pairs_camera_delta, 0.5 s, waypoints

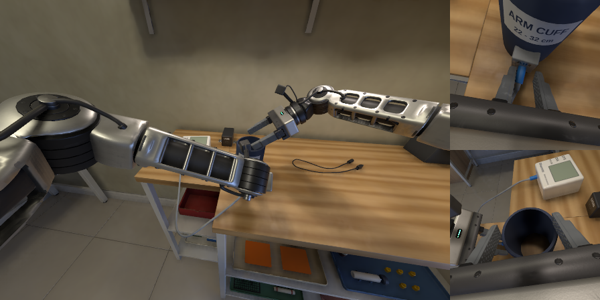R 92 -40 482, -82 46 33, 0 -58 81, 82. L 75 101 487, 12 24 96, 99 9 -14, 28. Base. Head -12 35. Camera 399, 0 -81 -58

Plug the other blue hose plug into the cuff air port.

R: position x=+0 y=+0 z=+0 | L: position x=+0 y=+3 z=-1
